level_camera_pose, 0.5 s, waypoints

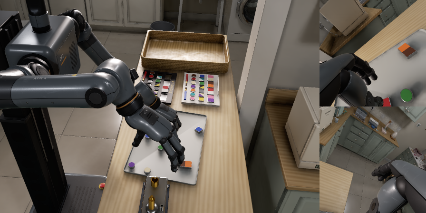R 6 582 540, 0 100 0, 91 0 -41, 96, tips 17 -13 122, 29 106 123, 6 107 125, -18 107 121. L 54 958 1002, 3 100 0, -100 3 9, 36, tips 16 -20 124, 26 -73 125, 6 -73 125, -13 -40 66. Base. Camera 1033, 1 63 77, 100 -2 0
R502646385500600500591500459096t500500500i500500500m500500500r500500500 L514739500503600500400503509036t500500500i500500500m500500500r500500500 B500500500

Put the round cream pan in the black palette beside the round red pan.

L493743458505600499400505507037m500499500
